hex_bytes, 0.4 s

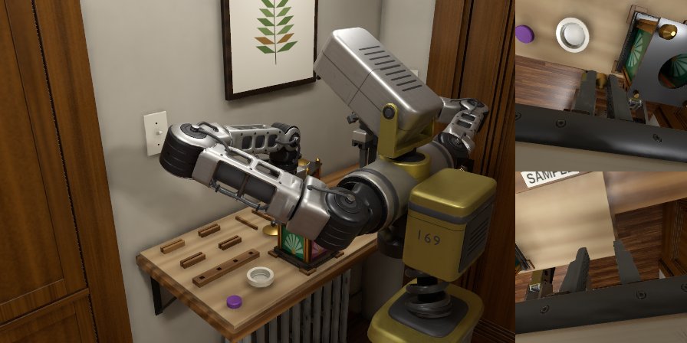R 329 519 1318, 0 100 0, 74 0 68, 33. L 51 526 999, -1 100 0, 74 1 68, 15. Base. Camera 702, -1 37 93, 100 2 0

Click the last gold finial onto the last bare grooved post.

800800800800800800B366DCAA07F6800800800FFF800800800
